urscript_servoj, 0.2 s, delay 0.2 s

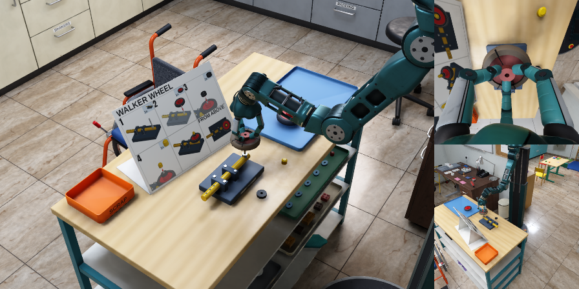R joints 10 23 83 -24 -73 -143, 549 -125 151, 0 0 -100, -68 73 0, 22, tips 0 -19 151, 17 10 152, -16 9 151. Torso joints 812. Base. Camera 136 1105 1201, 29 -71 -64, -93 -37 -2
servoj([0.1730, 0.3992, 1.4449, -0.4160, -1.2773, -2.4882])
rq_move(218)
set_thumb([0.000, -0.019, 0.151])
set_index([0.017, 0.010, 0.152])
set_middle([-0.016, 0.009, 0.151])
set_torso([0.812])
set_base([0.000, 0.000, 0.0000])

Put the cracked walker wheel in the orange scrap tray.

servoj([0.1735, 0.4217, 1.5384, -0.4037, -1.3856, -2.5368])
rq_move(243)
set_thumb([0.000, 0.006, 0.137])
set_index([-0.013, -0.008, 0.130])
set_middle([0.013, -0.007, 0.130])
set_base([0.000, 0.000, -0.0003])
